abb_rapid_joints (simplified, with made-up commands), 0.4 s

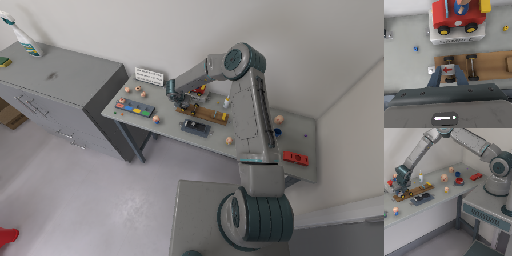R joints -3 65 40 92 90 -48 108, 634 254 43, 42 -11 -90, -26 -97 0, 33. Torso joints 590. Base. Camera -6 156 787, 54 4 -84, 8 -100 0
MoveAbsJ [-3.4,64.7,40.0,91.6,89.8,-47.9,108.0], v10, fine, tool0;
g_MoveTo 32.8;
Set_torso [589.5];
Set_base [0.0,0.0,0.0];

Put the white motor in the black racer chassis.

MoveAbsJ [0.5,56.4,41.4,102.9,89.9,-47.0,111.9], v150, fine, tool0;
g_MoveTo 22.8;
Set_base [0.1,0.0,0.0];
